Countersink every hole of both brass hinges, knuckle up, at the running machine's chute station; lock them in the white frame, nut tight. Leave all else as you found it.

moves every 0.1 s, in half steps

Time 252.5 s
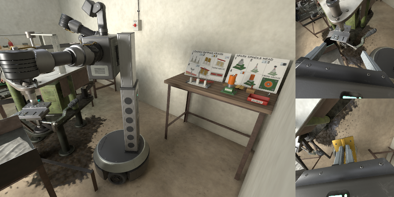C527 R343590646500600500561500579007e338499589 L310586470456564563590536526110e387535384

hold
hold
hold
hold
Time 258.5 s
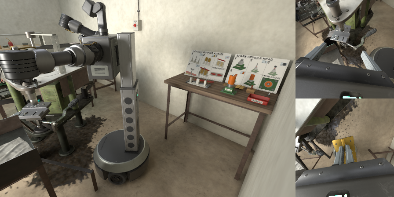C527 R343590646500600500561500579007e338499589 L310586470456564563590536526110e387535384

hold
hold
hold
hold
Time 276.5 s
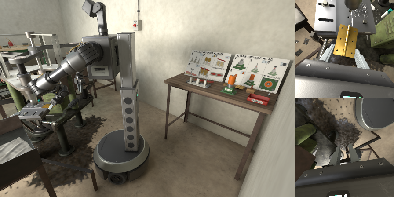C527 R336651587493599488583500445025e339555650 L290667539434575507511500599062e332591470

hold
hold
hold
hold
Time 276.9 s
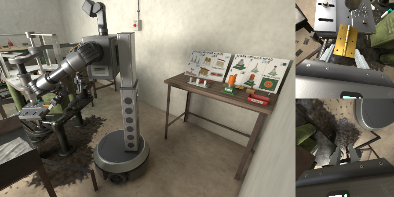C527 R336651587493599488583500445025e339555650 L290667539434575507511500599062e332591469

hold
hold
hold
hold
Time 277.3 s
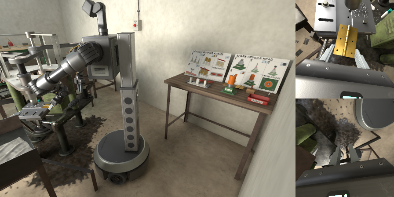C527 R336651587493599488583500445025e339555650 L290667539434575507511500599062e332591469

hold
hold
hold
hold
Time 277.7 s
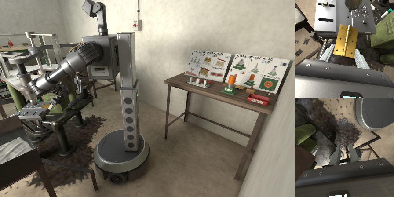C527 R336651587493599488583500445025e339555650 L290667539434575507511500599062e332591469

hold
hold
L490502501500494502500
L478508502500486502500
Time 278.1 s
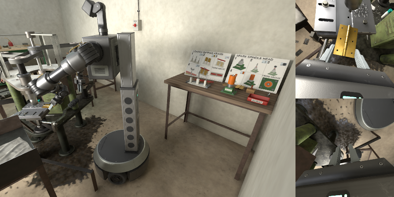C527 R336651587492599488583500445025e339555650 L289667539434574507509500600062e332591470

L462514502500478500500
L454516500500474500500
L456516500500476502500
L466516501500480502500
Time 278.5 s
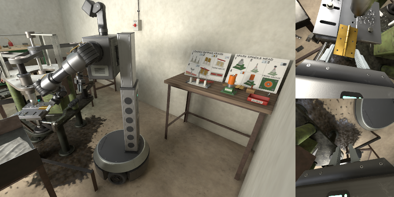C527 R336651587493599488583500445025e338555650 L281671540433575496494500600062e334594478

L476514500500488502500
L484516500
L490516499
L492516499
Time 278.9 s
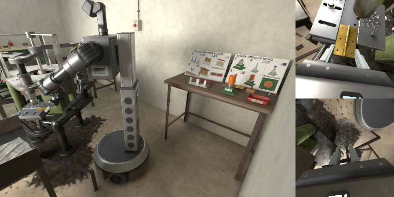C527 R336651587492599488583500445025e338555650 L277674539433574492488500599062e334595483

L496510500
hold
L502500500500500500500
hold
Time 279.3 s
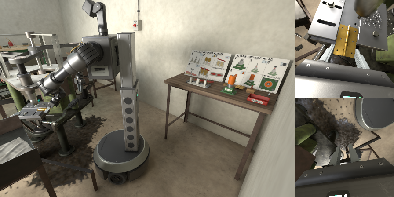C527 R336651587492599488583500445025e338555650 L277675539433574492488500599062e335595483

hold
L500500500
hold
hold
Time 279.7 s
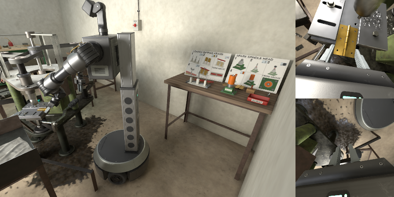C527 R336651587492599488583500445025e339555650 L277675539433574492488500599062e335595483

hold
hold
hold
hold
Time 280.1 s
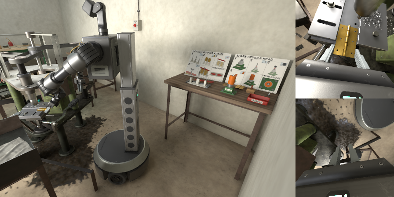C527 R336651587492599488583500445025e339555650 L277675539433574492488500599062e335595483

hold
hold
hold
hold
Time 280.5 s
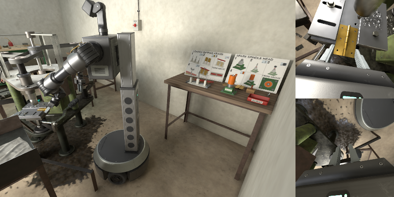C527 R336651587492599488583500445025e339555650 L277675539433574492488500599062e335595483

hold
hold
R500498500500500500540 L500500500500500500512
R500500500500500500540
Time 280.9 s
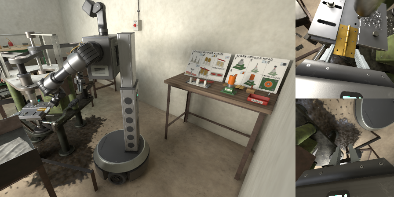C527 R336651587493599488583500445025e339555650 L277675539433574492488500599062e335595483

R500500500500500500540
R500500500500500500540
R500498500500500500536
hold
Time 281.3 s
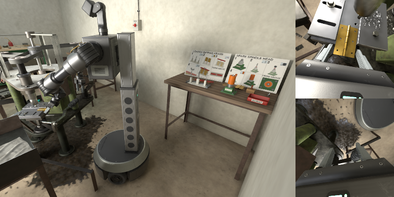C527 R336651587493599488583500445074e339555650 L277675539433574492488500599074e335595484

hold
hold
L502494500
L504484502
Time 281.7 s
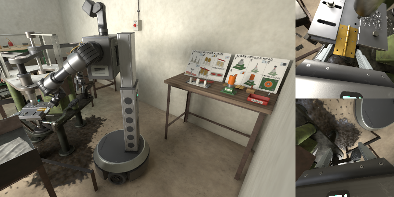C527 R336651587493599488583500445081e339555650 L277675539433574492488500599074e335595483

L508472501
L510462501
R499502490 L508464499500502500460
R495504472 L500478496500508498460
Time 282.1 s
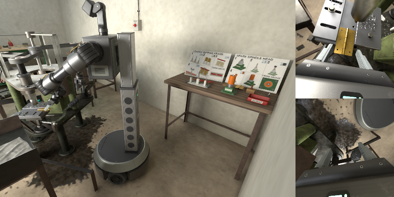C527 R336651587493599488583500445081e338555650 L279669540433574493489500599071e334594480

R489506447 L493492493500518498460
R484508421e464506417 L487498491500526498460
R481516409 L487498489500532498460
R481528411 L487496487500534496472
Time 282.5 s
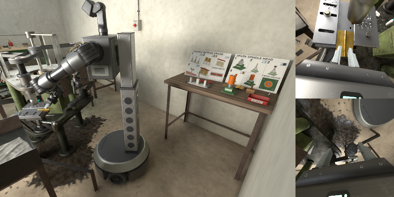C527 R333653573493599488583500445081e332557636 L277667538434575503504500600013e331589474

R485542429 L487496487500534496500
R489554453 L487496489500532496500
R494562475 L489496491500528498500
R497568488 L493496495500522498500
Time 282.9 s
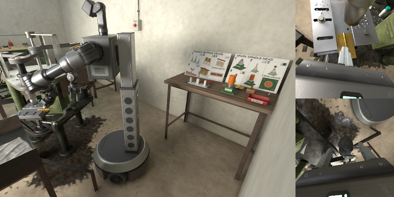C527 R331663562493599489583500445081e331566625 L274667536437576517526500597000e328583467

R497564492e511546485 L493504495500514498500
R497556494e509536487 L486512497
R498540496 L482520498
R500520500 L488520499
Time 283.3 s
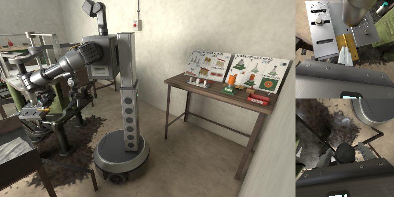C527 R331674561493599488583500445081e333574622 L271669535439577520532500595000e327582466

L494518499
L498518498
L498516500
hold
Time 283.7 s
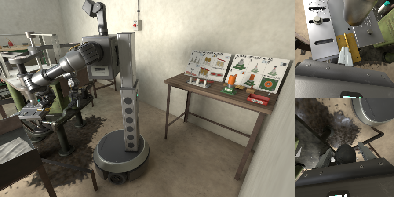C527 R331675561492599488583500445081e333574622 L270672535439577520532500595000e328584468

L496508498
L486508497
L475508494
L471508493500500500500
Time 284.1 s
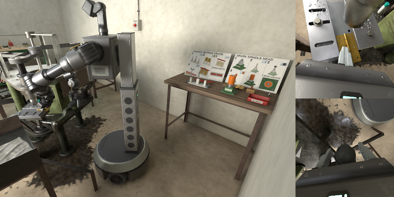C527 R331675561492599488583500445081e333574622 L269672535439577521532500595000e328584468

L471508491
L471508491
L477508492
L487508495
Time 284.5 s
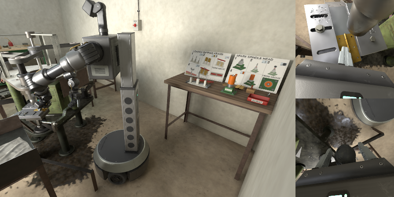C527 R331675561492599488583500445081e333574622 L263672534439576521532500595000e328583470

hold
hold
hold
hold
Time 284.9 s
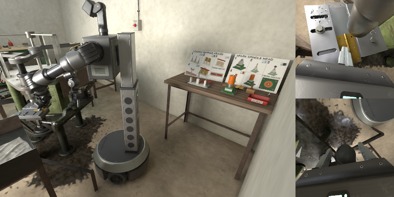C527 R331675561492599488583500445081e333574622 L263672534439576521532500595000e328583470

hold
hold
hold
hold
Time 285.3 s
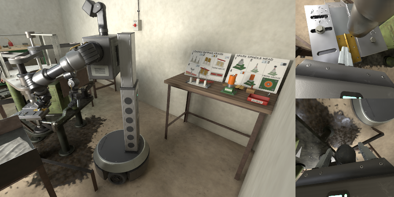C527 R331675561492599488583500445081e333574622 L263672534439576521532500595000e328583470

hold
hold
hold
hold
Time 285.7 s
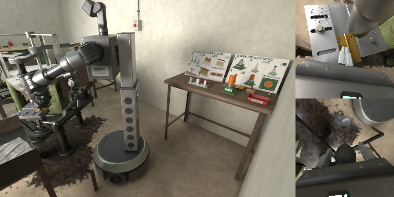C527 R331675561492599488583500445081e333574622 L263672534439576521532500595000e328583470

hold
hold
L498496496
L502486498
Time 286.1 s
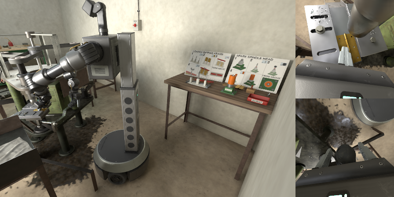C527 R331675561492599488583500445081e333574622 L263672534439576521532500595000e328583470

L522480502
L549482505
L569486507
R500500500 L569486505e500494476
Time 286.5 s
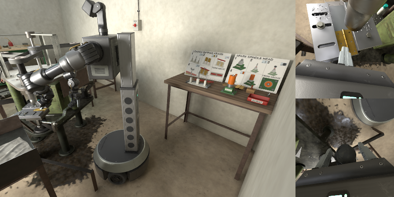C527 R331675561493599488583500445081e333574622 L270668534439576521532500595000e327582465

L551476503
L526464501
L508472501
L502488500
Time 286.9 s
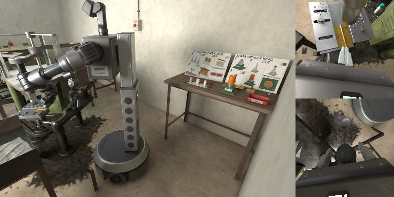C527 R330675561493599488583500445081e333574622 L278663535439576521532500595000e327579462

hold
hold
hold
hold
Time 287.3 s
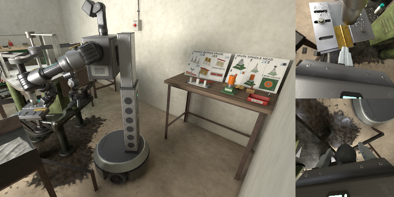C527 R330675561493599488583500445081e333574622 L278663535439577521532500595000e327579462

hold
hold
hold
hold
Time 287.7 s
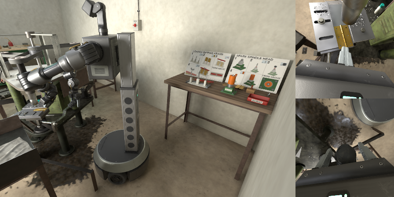C527 R330675561493599488583500445081e333574622 L277663535439577521532500595000e327579462

hold
hold
hold
hold
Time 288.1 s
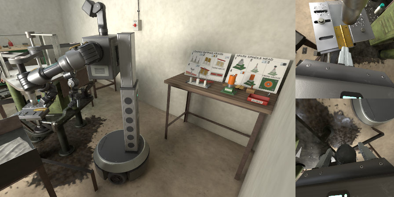C527 R330675561493599488583500445081e333574622 L278663535439577521532500595000e327579462

R500502500
R500506500
R500510500
R500510500
